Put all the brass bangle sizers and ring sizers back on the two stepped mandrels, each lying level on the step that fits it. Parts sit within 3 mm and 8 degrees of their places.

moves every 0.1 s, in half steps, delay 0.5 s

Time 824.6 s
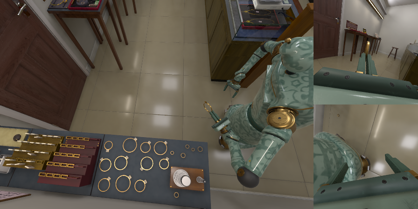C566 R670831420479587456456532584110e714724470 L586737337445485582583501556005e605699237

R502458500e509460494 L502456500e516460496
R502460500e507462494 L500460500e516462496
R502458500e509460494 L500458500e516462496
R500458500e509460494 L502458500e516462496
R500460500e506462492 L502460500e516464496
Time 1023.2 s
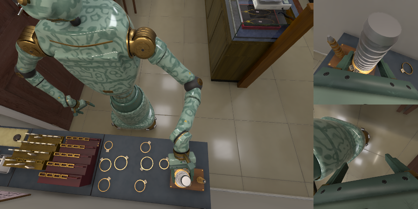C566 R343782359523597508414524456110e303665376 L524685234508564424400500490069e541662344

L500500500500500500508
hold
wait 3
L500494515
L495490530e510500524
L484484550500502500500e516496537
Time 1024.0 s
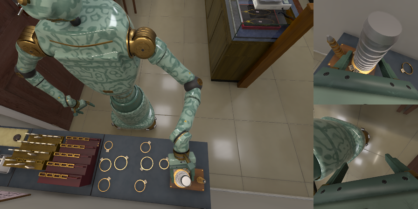C566 R343782359523597508414524456110e303665376 L524685234508564424400500490077e541662344

L467480564500504500500e521490542
L444476564500508500500e515492535
L423478555500512500500e502504518
L408482544500516500500e490514502
L402486535500516502500e481522488
L402490527500516502500e472526478
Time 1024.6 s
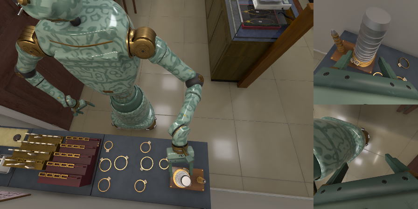C566 R343782359523597508414524456110e303665376 L522683242507564424400500491077e543661349

L400496519500516500500e462534471
L397504510500518500500e452538465
L395512502500518500500e443540463
L398520497500516500500e439538464
L401524492500516502500e438534466
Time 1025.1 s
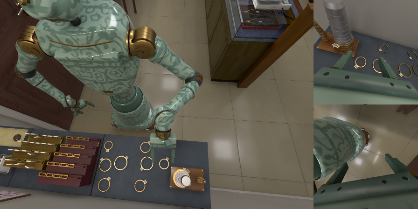C566 R343782359523597508414524456110e303665376 L500678254498564423400500503077e543663353

L404528487500516502500e439530470
L408532486500516500500
L416534486500514500500
L429536489500510500500
L449536492500508502500
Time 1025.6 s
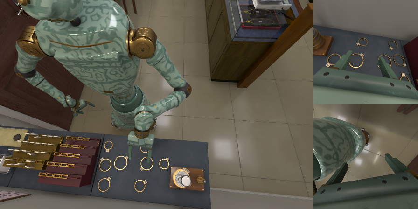C566 R343782359523597508414524456110e303665376 L472681255486564424402500518077e530673344

L467534494500506502500
L485526498
L494518500
hold
hold
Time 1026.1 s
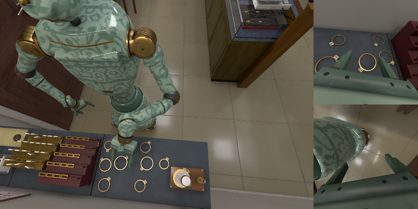C566 R343782359523597508414524456110e303665376 L450690251478565427405500530077e515679336

L502500501
hold
hold
hold
L502506500
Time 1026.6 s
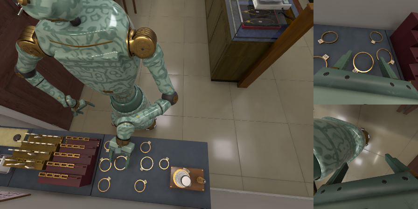C566 R343782359523597508414524456110e303665376 L446696250476564427405500532077e512680336

L502514501
L502520501
L500520502e499506511
L500516500e497506511
L500512500
L500508500
L500504502
hold
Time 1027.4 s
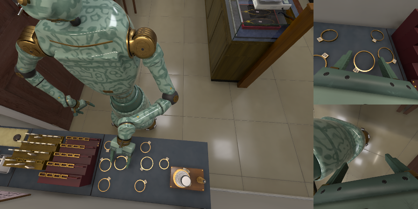C566 R343782359523597508414524456110e303665376 L447698250476564428405500532077e513680337

hold
L500500500500500500494
hold
L500500500500500500494
hold
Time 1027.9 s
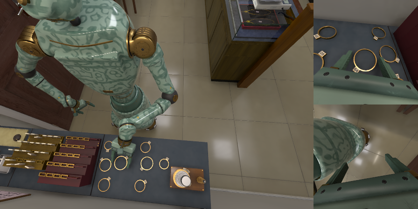C566 R343782359523597508414524456110e303665376 L447702250476564427405500532077e512681339

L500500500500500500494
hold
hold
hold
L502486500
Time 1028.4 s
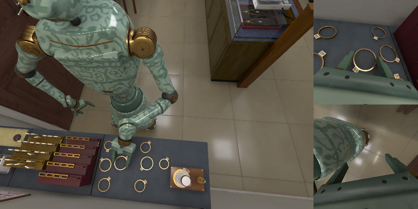C566 R343782359523597508414524456110e303665376 L447702250476564427405500532066e512681339

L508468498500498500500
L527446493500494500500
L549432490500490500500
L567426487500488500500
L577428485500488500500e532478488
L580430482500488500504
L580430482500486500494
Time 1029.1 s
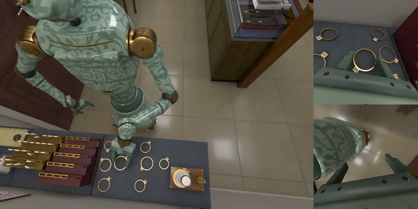C566 R343782359523597508414524456110e303665376 L448699250476564427405500531066e513681338

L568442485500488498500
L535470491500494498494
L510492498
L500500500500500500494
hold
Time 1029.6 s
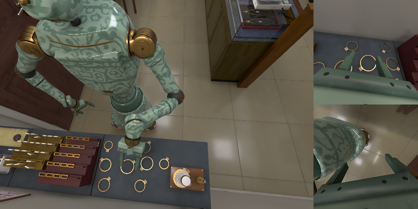C566 R343782359523597508414524456110e303666376 L463682247483564425403500522060e521675335

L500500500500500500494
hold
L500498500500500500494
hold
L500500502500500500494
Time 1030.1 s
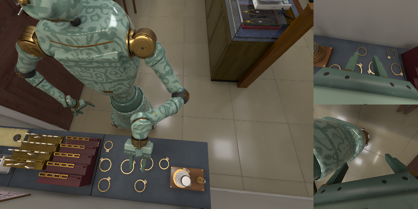C566 R343782359523597508414524456110e303665376 L474672245488564424401500516042e526671333

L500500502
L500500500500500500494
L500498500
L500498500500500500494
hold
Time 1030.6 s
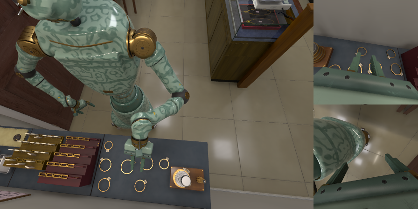C566 R343782359523597508414524456110e303665376 L474672245488564424401500516030e526671333

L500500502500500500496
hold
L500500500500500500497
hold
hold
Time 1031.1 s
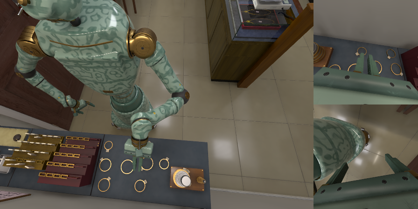C566 R343782359523597508414524456110e303665376 L474672245488564424401500516012e526670333

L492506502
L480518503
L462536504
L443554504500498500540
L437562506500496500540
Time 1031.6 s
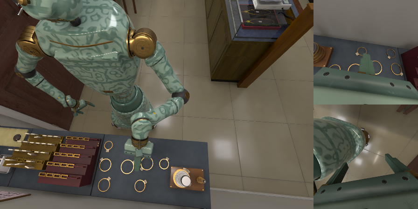C566 R343782359523597508414524456110e303665376 L474672245488564424401500516000e526670333

L440562507500496500540
L456556505498498500539e465526515
L474550503
L488538503
L496524501
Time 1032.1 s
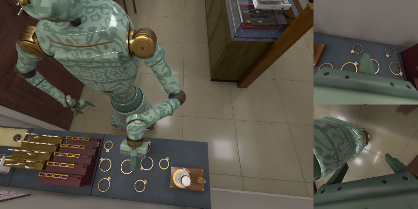C566 R343782359523597508414524456110e303665376 L467680245488565425401500515007e520675333

L500512502
hold
hold
hold
hold
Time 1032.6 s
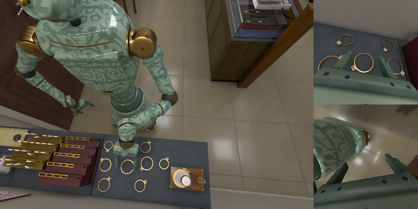C566 R343782359523597508414524456110e303665376 L456694246490564424401500514076e512680336

hold
L500506500
L500514500
L500520500
L500520500
L500516500
L500512500
hold
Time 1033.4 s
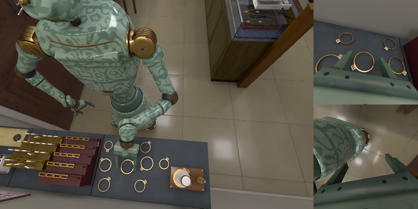C566 R343782359523597508414524456110e303665376 L456696246490564424401500514076e512680337

L500502502
hold
L500500500500500500494
hold
L500500500500500502494
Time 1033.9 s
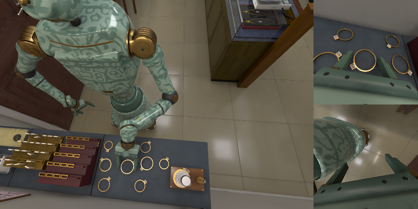C566 R343782359523597508414524456110e303665376 L456701246490564424401500514076e513681338

hold
L500498502500500500494
hold
hold
L500500500
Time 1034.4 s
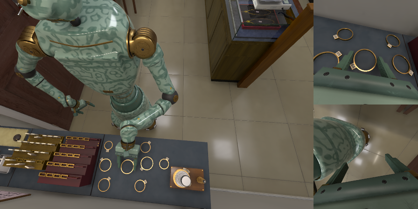C566 R343782359523597508414524456110e303665376 L456701246490564424401500514067e513681338

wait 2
L502484500
L508466498500498500500
L528442495500496500500
L549426492500494500500e517486487
L565420490502492500500
L575420487500492500500
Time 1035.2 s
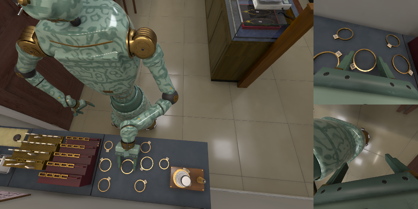C566 R343782359523597508414524456110e303665376 L456701246489564424401500514066e513681338

L579420484500492500500
L581422486500492500500
L581424486500492498500e536464487
L581426486500492498500e534464487
L583428485500490500500e536460487
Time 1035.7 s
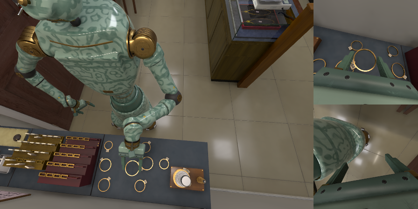C566 R343782359523597508414524456110e303666376 L468684244493564424400500509066e517678335

L585428485500490500500e538456486
L587432484500490500500e534456489
L589440484500488500500e532460494
L589462486500488498500e530470505
L587484486500490498500e527480516
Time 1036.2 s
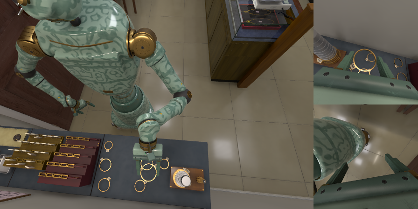C566 R343782359523597508414524456110e303665376 L490663240499564423400500502066e528668331

L575502487e522490521
L557510490e515496519
L538512495
L520510497
L508506500
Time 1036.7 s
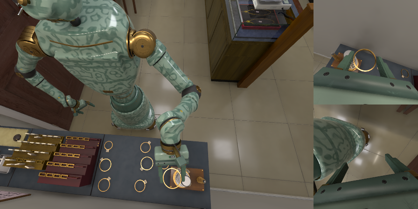C566 R343782359523597508414524456110e303666376 L511649237505564424400500493066e537657329

hold
hold
hold
hold
L500510498
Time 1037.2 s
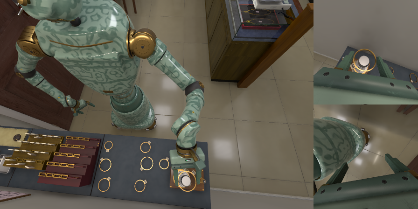C566 R343782359523597508414524456110e303665376 L525652234507564424400500490066e541656334

L500526498
L498550500
L498568500e488534526
L500572500e486536526
L500568500e487530524
L500558502
L500548502
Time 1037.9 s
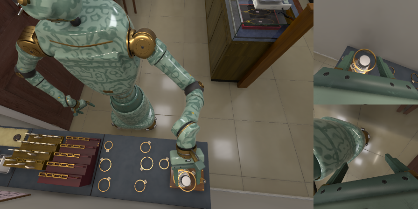C566 R343782359523597508414524456110e303665376 L525655234507564424400500490066e540657335

L500538502
L500530500
L500524500
L499518502
L500514502
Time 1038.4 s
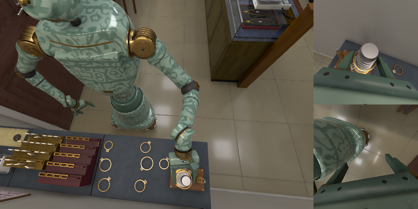C566 R343782359523597508414524456110e303665376 L525673234507564424400500490066e538665341

L500512500
hold
hold
hold
hold
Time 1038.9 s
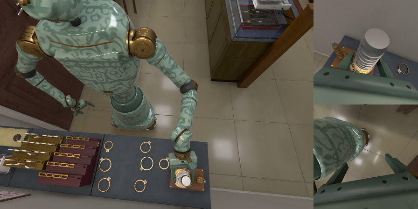C566 R343782359523597508414524456110e303665376 L525681234507564424400500490066e537667344

hold
L500500502500500500510
L500500502500500500508
hold
hold
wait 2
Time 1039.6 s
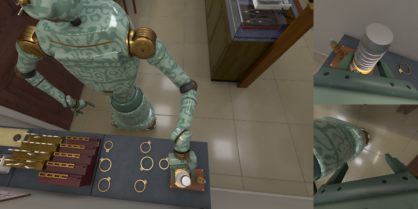C566 R343782359523597508414524456110e303665376 L524682234507564424400500491066e536667344

L499492511
L496482524e506502515
L488472542e511500526
L476470553e515498533
L453482551500502500500e503506526
L428500543500506500500e486520516
L412518527500506500500e468532502
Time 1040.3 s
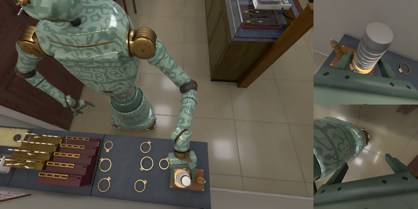C566 R343782359523597508414524456110e303665376 L524682235507564424400500490074e537667345

L405532516500506502500e454538491
L404536510e445540487
L405538510500504500500e441540488
L415536507e444536491
L427536506e450528496
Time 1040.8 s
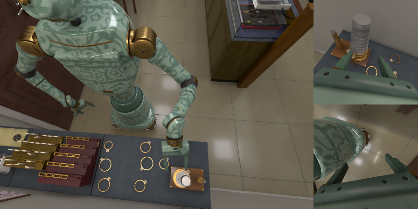C566 R343782359523597508414524456110e303665376 L515677247506564423400500492074e537669351

L448536505e464520503
L468536504
L486530503
L496520501
hold
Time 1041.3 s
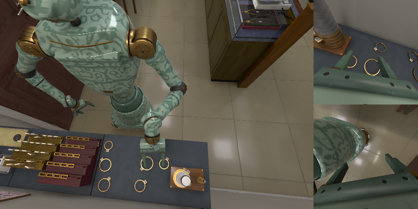C566 R343782359523597508414524456110e303666376 L492686249503564423400500496074e523680349

L500502502
hold
hold
hold
L500508500
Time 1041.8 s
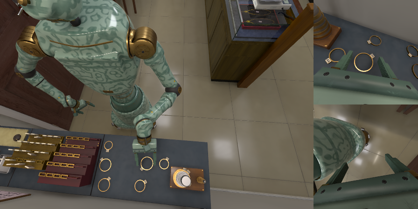C566 R343782359523597508414524456110e303665376 L482695250503564423400500496074e518683350

L500516500
L500520502
L499520502
L499518502
L500512500
L502506500
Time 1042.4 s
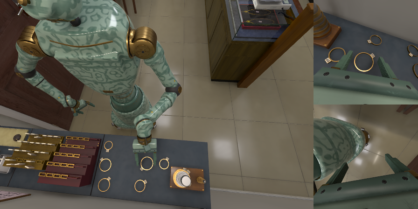C566 R343782359523597508414524456110e303665376 L482695250503564423400500496074e518683350

L500504500
hold
hold
L500498500500500500494
hold
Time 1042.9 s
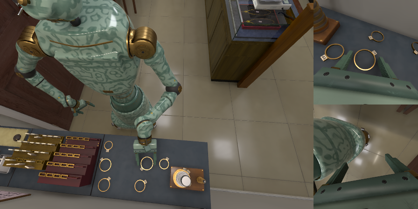C566 R343782359523597508414524456110e303665376 L482701250503564423400500496074e518683352

L500500500500500500494
hold
L500500502500500500494
hold
hold
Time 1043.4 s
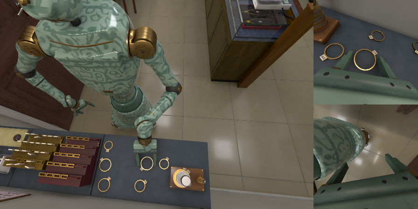C566 R343782359523597508414524456110e303665376 L482702250503564423400500496074e518683352

hold
L502486500
L504466499
L513438495e501494481
L526418489e505490472
L536406487500498500500
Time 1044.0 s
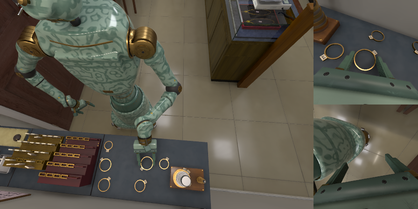C566 R343782359523597508414524456110e303665376 L482701250503564423400500496063e518683352

L543402483
L547404482500498500500
L549406481500496500500e514468451
L552408478e512466451
L558412477500498500500e519460454
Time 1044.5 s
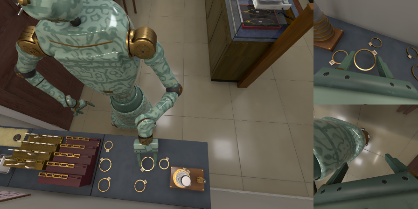C566 R343782359523597508414524456110e303666376 L485690249503564423400500496063e519682348

L568420475500498500500e527456460
L574432473500496500500e529456470
L578454472e527464483
L578476472498496499500e522474497
L568496475e516486504
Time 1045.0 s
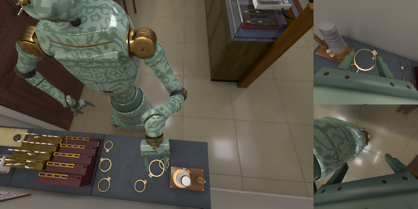C566 R343782359523597508414524456110e303665376 L497664245505564423400500494063e524673336

L551508481e510494508
L531514490500498500500e506502507
L516514496
hold
hold
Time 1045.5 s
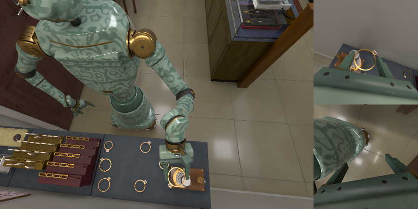C566 R343782359523597508414524456110e303665376 L517649237507564424400500491063e531663329

hold
L500500500
hold
hold
hold
